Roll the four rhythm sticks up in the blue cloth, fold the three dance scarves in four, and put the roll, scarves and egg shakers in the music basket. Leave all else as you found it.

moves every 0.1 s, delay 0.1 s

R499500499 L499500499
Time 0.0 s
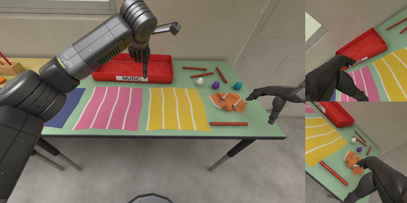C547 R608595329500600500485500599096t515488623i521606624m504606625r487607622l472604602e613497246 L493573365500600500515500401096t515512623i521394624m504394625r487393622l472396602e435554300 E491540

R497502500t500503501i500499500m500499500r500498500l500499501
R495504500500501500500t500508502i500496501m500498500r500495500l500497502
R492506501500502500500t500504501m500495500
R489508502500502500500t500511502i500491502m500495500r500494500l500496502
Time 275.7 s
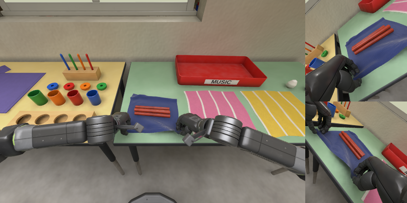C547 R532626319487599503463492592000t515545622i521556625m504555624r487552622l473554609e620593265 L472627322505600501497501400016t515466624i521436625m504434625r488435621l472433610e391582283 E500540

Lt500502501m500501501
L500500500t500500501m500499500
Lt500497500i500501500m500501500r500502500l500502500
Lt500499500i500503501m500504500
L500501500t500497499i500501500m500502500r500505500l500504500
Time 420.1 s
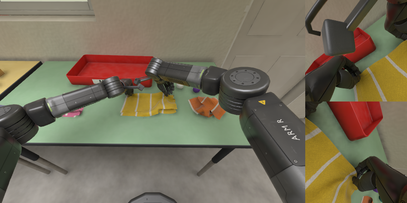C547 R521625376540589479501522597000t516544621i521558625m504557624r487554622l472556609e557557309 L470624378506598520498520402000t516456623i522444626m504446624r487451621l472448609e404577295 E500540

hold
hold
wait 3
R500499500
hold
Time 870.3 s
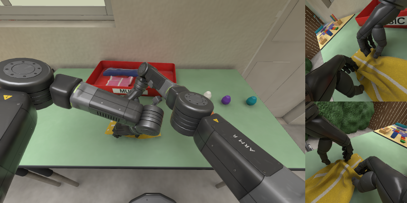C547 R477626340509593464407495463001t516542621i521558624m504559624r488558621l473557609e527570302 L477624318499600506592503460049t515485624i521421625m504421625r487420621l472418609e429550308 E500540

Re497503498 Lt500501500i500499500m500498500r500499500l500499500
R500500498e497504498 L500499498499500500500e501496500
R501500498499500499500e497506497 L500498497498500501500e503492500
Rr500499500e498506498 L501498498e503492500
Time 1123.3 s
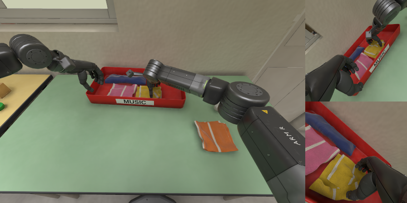C547 R500620381500600500504500600074t515502625i521592626m504591625r488591622l473592608e563567309 L441587353508600502453505412035t515478624i521428625m504428625r487427622l473425609e377540269 E500540

R517499497t500502500i500499500
R517500497501500500500t500503500i500497500m500497500r500498500l500499501
R514500497t500502500i500497500
R512500498
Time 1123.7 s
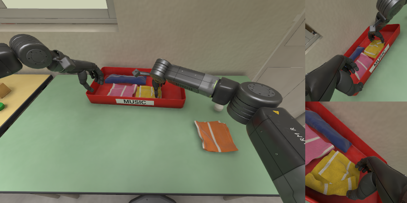C547 R507619381500600500503500600071t515504625i521591626m504589625r488589622l473591608e570567308 L441587353508600502453505412035t515478624i521428625m504428625r487427622l473425609e377540269 E500540

R507500498t500501500i500501500r500497500l500497500
Rt500506500i500499500m500498500r500495500l500497500
R501500499t500500499i500501500m500499500r500498500l499501500
Rt500505500i500497500m500498500r500497500l499501499
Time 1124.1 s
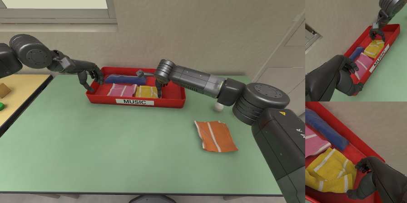C547 R510619380500600501503499600065t515508625i521589626m504587625r488585622l474584611e573567307 L441587353508600502453505412035t515478624i521428625m504428625r487427622l473425609e377540269 E500540

Rt500497500i500498500m500501500r500503500l499505499
Rt500498500l500504499
Rl500503499
Rl500501500
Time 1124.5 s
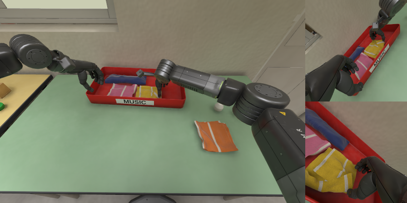C547 R510619380500600501503499600066t515506624i521587626m504587625r488588622l472589609e573567307 L441587353508600502453505412035t515478624i521428625m504428625r487427622l473425609e377540269 E500540

Rl500501500
hold
R500501499
R498501499496500500500e493495502
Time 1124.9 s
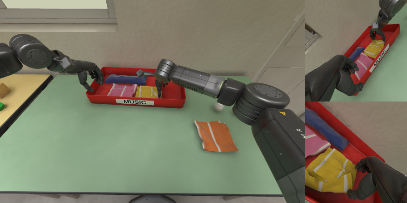C547 R510619380500600501503499600066t515506624i521587626m504587625r488588622l472590609e573567307 L441587353508600502453505412035t515478624i521428625m504428625r487427622l473425609e377540269 E500540

R496501500492500500500
R494500500488500500500
R494502500485500500500
R495502500483500501500
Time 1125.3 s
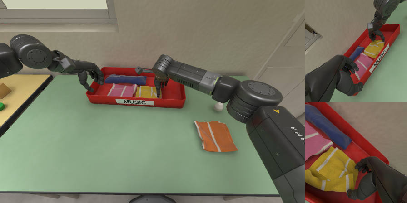C547 R508620380500599488504512599066t515506624i521587626m504587625r488588622l473589609e569566308 L441588353508600502453505412035t515478624i521428625m504428625r487427622l473425609e377540269 E500540

R497503500485500501500
R498503500491500500500
R500504499
R501505499
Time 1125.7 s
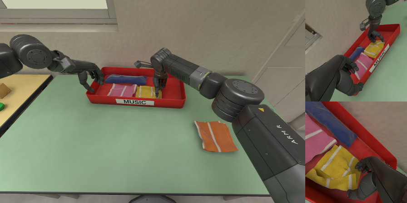C547 R507621380500596471503529596066t515506624i521587626m504587625r488588622l473589609e558565309 L441588353508600502453505412035t515478624i521428625m504428625r487427622l473425609e377540269 E500540

R501506499
R500505499
R500504499
hold
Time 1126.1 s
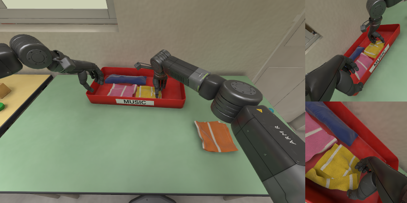C547 R507623380500596471503529596066t515506624i521587626m504587625r488588622l473589609e558566309 L441588353508600502453505412035t515478624i521428625m504428625r487427622l473425609e377540269 E500540

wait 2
R501501499r500501500
Rm499501500
R501502500499500501500
Rr500502500
R501503499
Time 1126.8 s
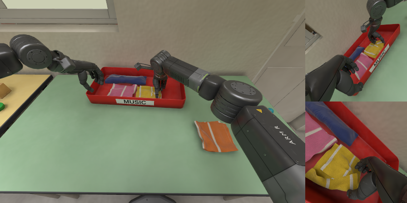C547 R507623380500596471503529596066t515506624i521587626m504587625r487587622l473589609e557566309 L441588353508600502453505412035t515478624i521428625m504428625r487427622l473425609e377540269 E500540

hold
hold
R501502499
Rm499500501
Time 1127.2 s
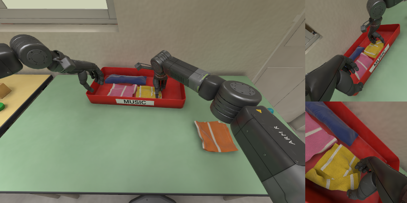C547 R507623380499596471503529596066t515506624i521587626m504588625r487588622l473589609e557567309 L441588353508600502453505412035t515478624i521428625m504428625r487427622l473425609e377540269 E500540

Rr501501499
Rr500499500
hold
Rm501501500
Ri501501499
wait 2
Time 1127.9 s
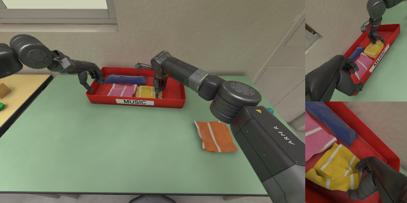C547 R507624380499596471503529596066t515506624i521587625m504588625r487588622l473589609e557567309 L441588353508600502453505412035t515478624i521428625m504428625r487427622l473425609e377540269 E500540

R500501499
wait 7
R501500501
R501501502
R501501503
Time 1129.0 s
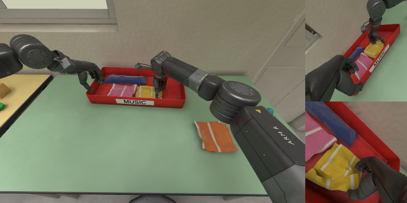C547 R507624380499596471503529596066t515506624i522588625m504587625r487588622l473589609e556567309 L441588353508600502453505412035t515478624i521428625m504428625r487427622l473425609e377540269 E500540

R501501503
R501501503i499500500
R501501503i499500501m500503500
R501501503
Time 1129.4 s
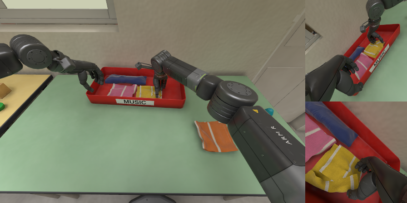C547 R507624382499596471503529596066t515506624i521588625m504586625r487588622l473589609e555567309 L441588353508600502453505412035t515478624i521428625m504428625r487427622l473425609e377540269 E500540

R501502503
R501502503
R501502502m500503501
hold
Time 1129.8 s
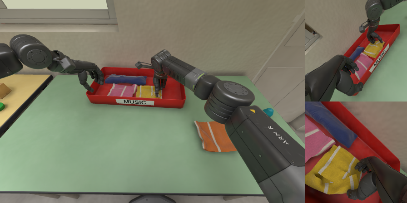C547 R507624383499596471503529596065t515506624i521586626m504587625r487588622l473589609e552566309 L441588353508600502453505412035t515478624i521428625m504428625r487427622l473425609e377540269 E500540

Ri500503500m500504501
hold
Ri500504500
R501502500m500505500
R501502501i501504499
R501502502
